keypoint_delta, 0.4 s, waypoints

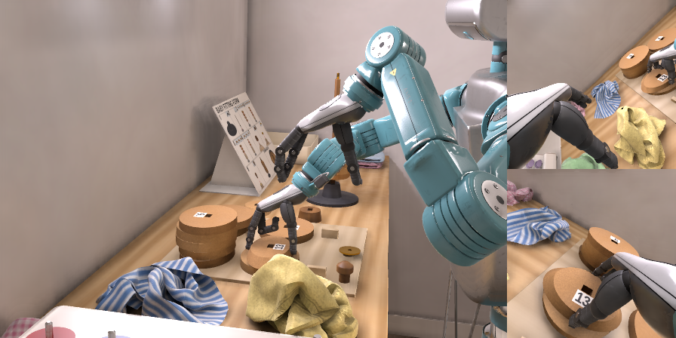R 47 462 1208, -7 96 -27, -97 0 25, 56, tips 15 -1 125, 15 94 126, 6 44 64. L 112 237 939, 0 100 0, 98 0 -22, 96, tips 15 12 123, 21 -106 124, 4 -106 125. Base. Camera 1289, 1 24 97, 100 -2 0

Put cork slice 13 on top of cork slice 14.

R500488499485500505513500497t501529500i501471500m500501499 L500500500 B500500500
